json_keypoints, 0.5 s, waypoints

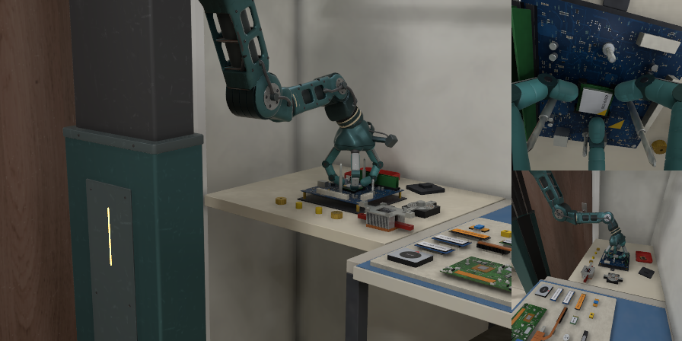R 524 -9 28, -1 0 -100, -93 37 1, 44, tips 0 -30 136, 26 15 136, -26 15 136. Base. Camera -990 -1037 496, 73 64 -23, 66 -75 -1
{"arm": {"points": [525.4, -8.8, 148.4, 554.0, -20.3, 28.1, 494.9, 3.2, 28.6], "thumb": [0.0, -30.4, 136.1], "index": [25.8, 14.9, 136.5], "middle": [-26.1, 15.0, 136.3]}, "base": [0.0, 0.0, 0.000]}

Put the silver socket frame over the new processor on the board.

{"arm": {"points": [525.0, -8.7, 212.5, 554.2, -20.0, 92.4, 494.7, 3.1, 92.7], "thumb": [0.0, -30.6, 136.1], "index": [26.0, 14.7, 136.4], "middle": [-25.3, 14.9, 136.2]}}
